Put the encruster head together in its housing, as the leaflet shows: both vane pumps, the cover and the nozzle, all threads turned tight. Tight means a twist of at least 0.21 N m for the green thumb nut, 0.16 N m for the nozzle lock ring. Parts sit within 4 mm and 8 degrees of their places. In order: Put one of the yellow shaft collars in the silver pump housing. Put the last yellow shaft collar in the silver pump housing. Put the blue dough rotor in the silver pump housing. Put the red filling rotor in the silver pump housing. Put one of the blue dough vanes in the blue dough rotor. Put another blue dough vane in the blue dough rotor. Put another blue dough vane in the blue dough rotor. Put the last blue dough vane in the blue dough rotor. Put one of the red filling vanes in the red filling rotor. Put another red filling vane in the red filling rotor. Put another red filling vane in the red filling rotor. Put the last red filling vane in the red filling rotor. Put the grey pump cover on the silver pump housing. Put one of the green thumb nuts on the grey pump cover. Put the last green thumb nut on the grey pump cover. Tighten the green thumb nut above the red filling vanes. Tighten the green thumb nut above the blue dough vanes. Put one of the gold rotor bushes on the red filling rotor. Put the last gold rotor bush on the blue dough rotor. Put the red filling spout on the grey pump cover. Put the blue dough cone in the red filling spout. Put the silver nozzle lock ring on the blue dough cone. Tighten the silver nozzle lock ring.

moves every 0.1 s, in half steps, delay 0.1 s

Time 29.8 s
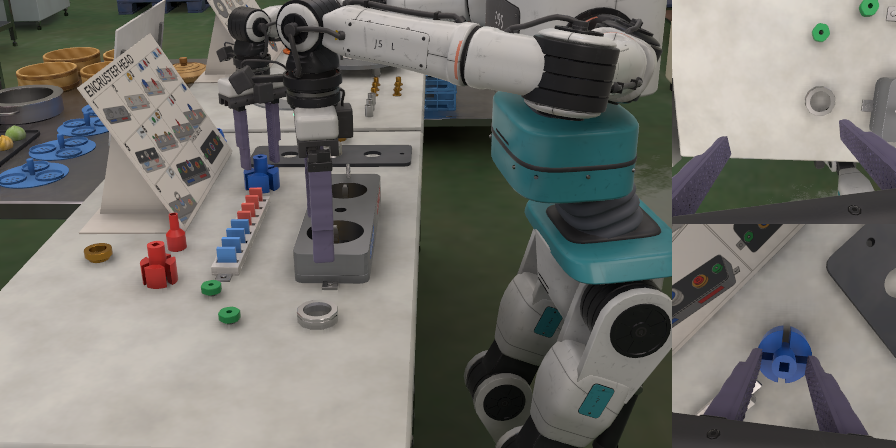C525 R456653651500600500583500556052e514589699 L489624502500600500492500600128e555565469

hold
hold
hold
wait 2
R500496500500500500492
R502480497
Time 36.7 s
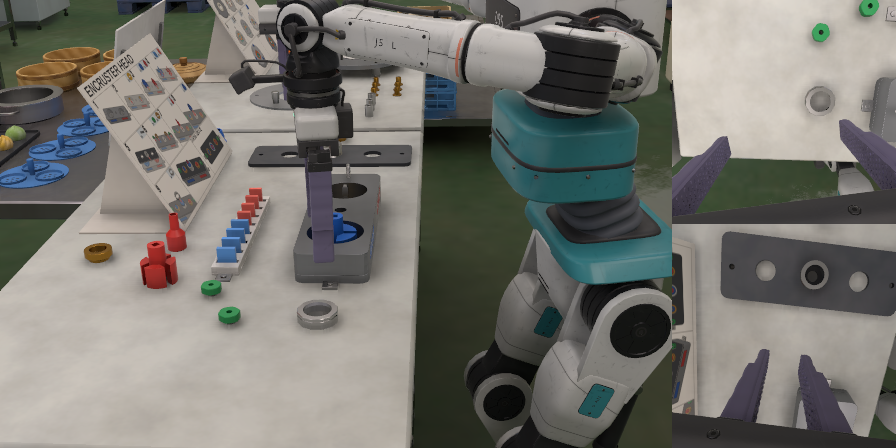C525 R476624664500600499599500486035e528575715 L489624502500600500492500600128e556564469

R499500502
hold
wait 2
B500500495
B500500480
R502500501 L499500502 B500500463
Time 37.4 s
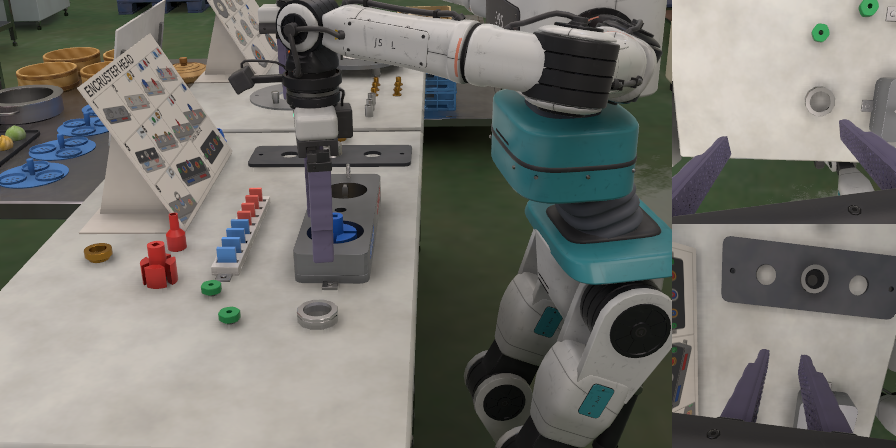C525 R477624665500600500599500485035e529575716 L488624503500600500493500600128e555564469

B500500451
R501500503 B500500449
L500500500 B500500458
B500500476
R499500497
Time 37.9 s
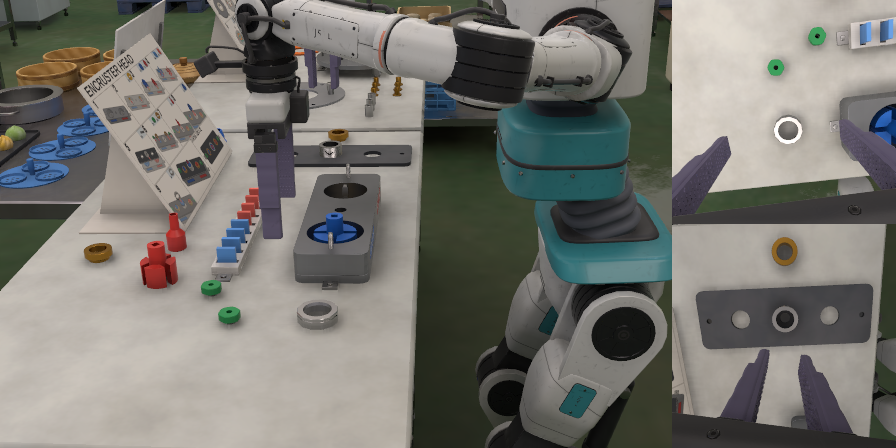C525 R489624684500600500595500469035e549575725 L474624522500600500509500600128e534564478

R498500496 L501500496
hold
hold
hold
hold
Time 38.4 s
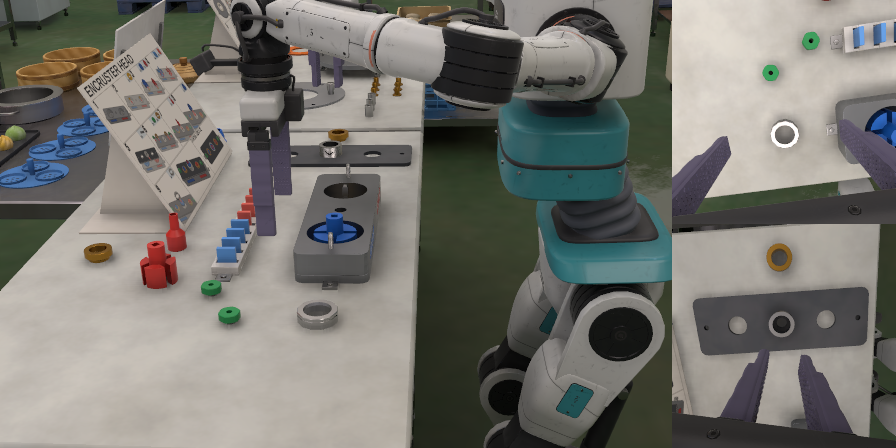C525 R490624685500600500595500468035e550575726 L473624523500600500510500599128e533564478

hold
L483506510500500500460
L463512523501500503460
L439522540499500504460
L419528551501500506500
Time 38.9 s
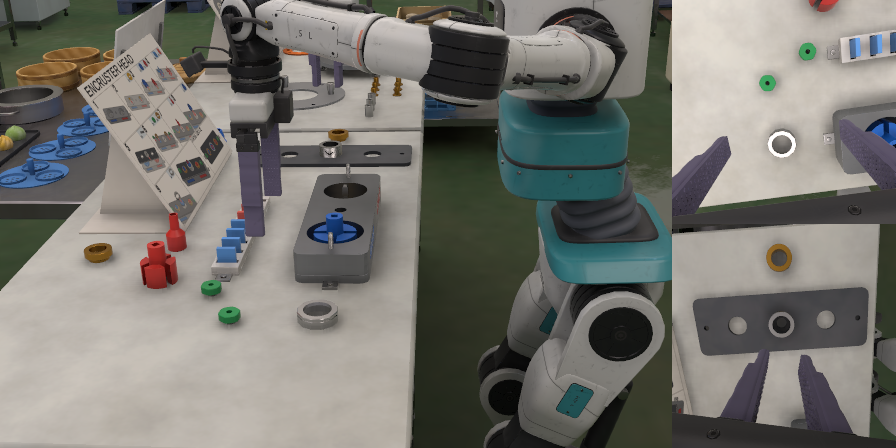C525 R490624685500600500595500468035e550575726 L468625527499600500510500599128e530564481

L407530558501500506500
L402532562500500507460e436504580
L403532564502498508462e438508588
L403532564502498508500e442518596
L403532560502500508500e449524603
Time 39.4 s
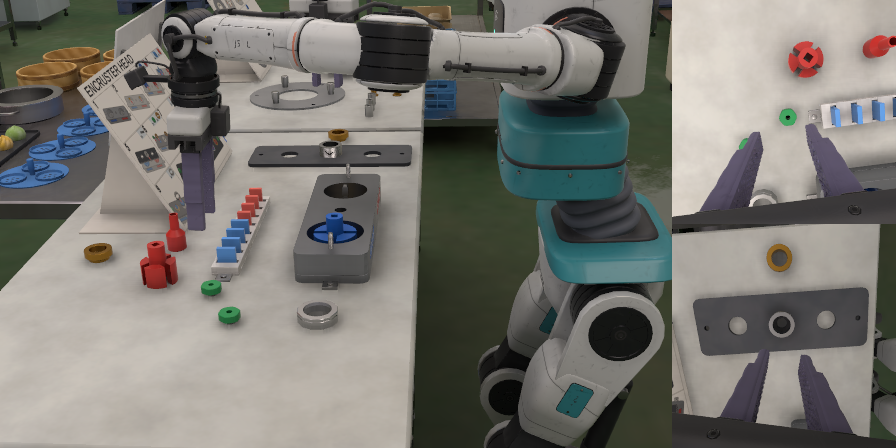C525 R490624685500600500595500468035e550575726 L442634543495600501510500600051e512565502

L410530555500500507500
L432522543500500507500
L454514529500500507500
L474506514
L489504505
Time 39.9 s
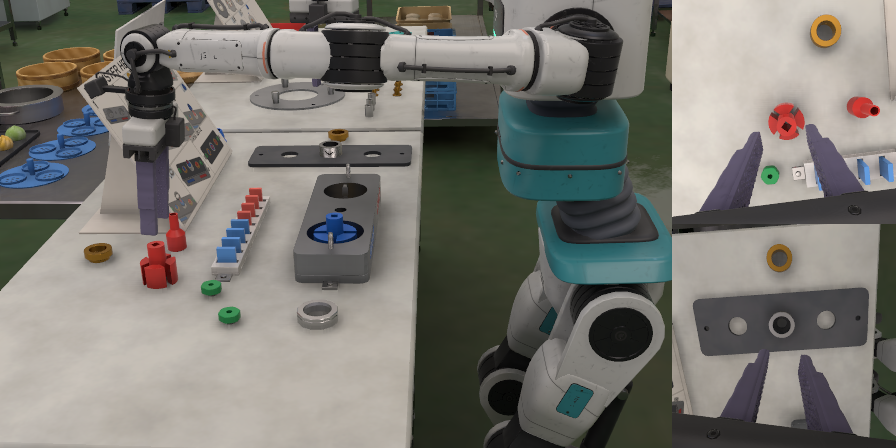C525 R490624685500600500595500468035e550575726 L424640554490600501510500600051e502572528

hold
hold
hold
L499516502
L499534502
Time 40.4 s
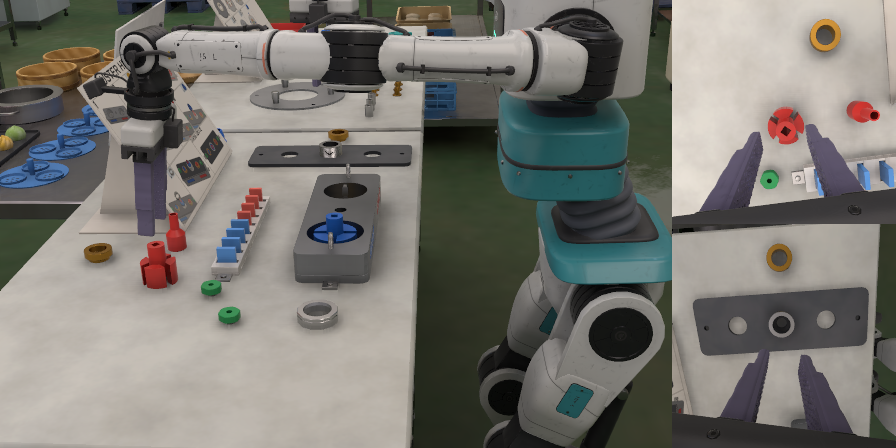C525 R490624685500600500595500468035e550575726 L423641555489599501510500600051e501573530

L501546503
L502548501
L500540500
L500530500500500500467
L499516502
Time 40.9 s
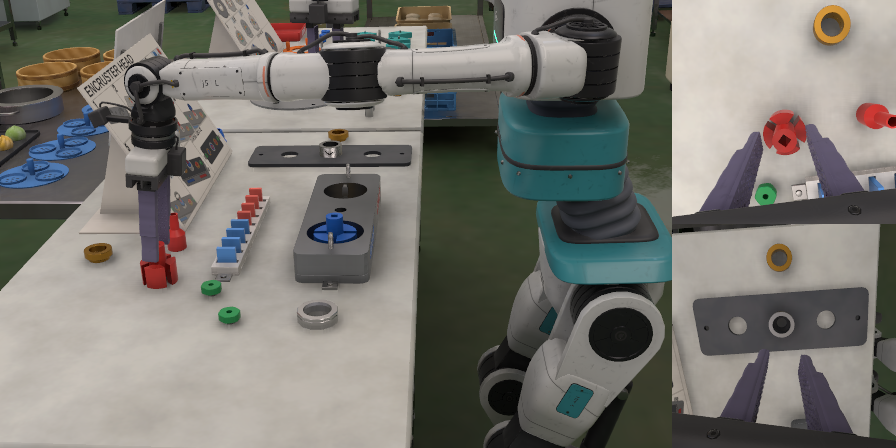C525 R490624685500600500595500468035e550575726 L423652555490599501510500600051e501578530

L500506500
hold
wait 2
L500496500500500500491
L505480503500498500500
L512462511500496500500
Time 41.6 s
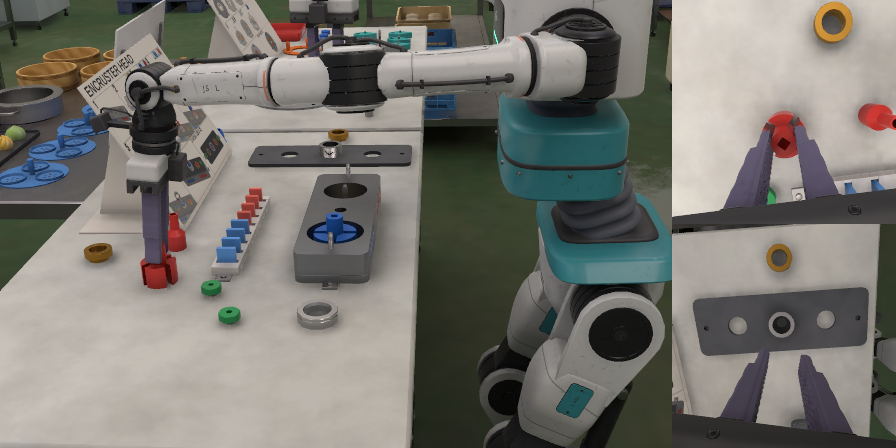C525 R490624685500600500595500468035e550575726 L423653555490599501510500600026e501580530

L536450529500490500500e508456467
L562448547500482500500e510450456
L580456560500476500500e513456460
L588466567501474498500e511462476
L592476568501474498500e508468488
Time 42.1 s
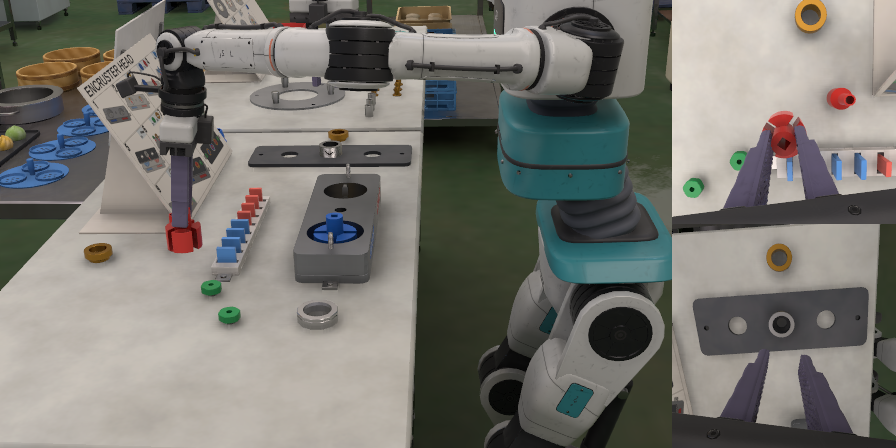C525 R490624685500600500595500468035e550575726 L435642565488599499497500600026e503569521

L592480570501474498500e506468502
L594482571502474497500
L594486571502472497500
L594490571501472498500
L593492573501474498500
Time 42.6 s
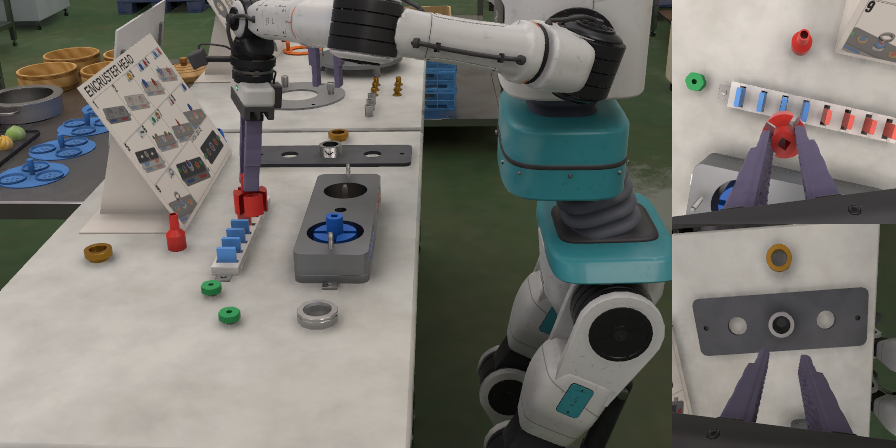C525 R490624685500600500595500468035e550575726 L460636584489599497472500596026e505561521

L593494573501474498500e498476549
L592496570499472497500e500474553
L592498568501474498500
L584498565500476500500
L564502548500482500500
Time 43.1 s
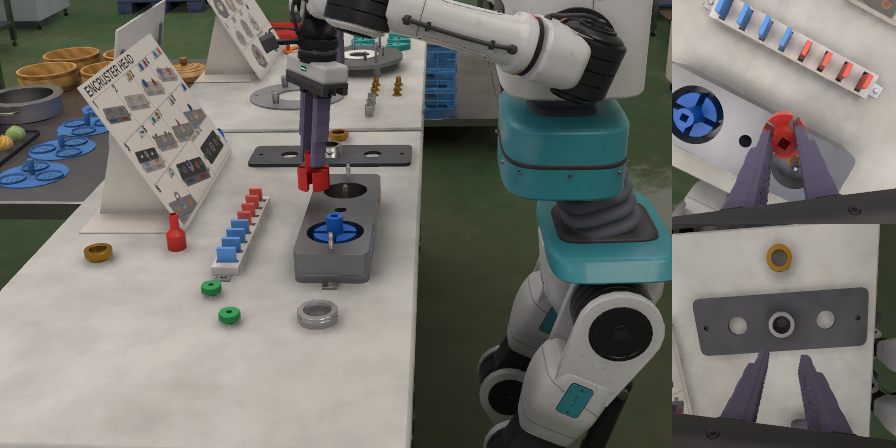C525 R490624685500600500595500468035e550575726 L486635603491599495448500586026e505555534

L540504530501488498500
L519504515
L507502507501496498500
L503500502
L502500501
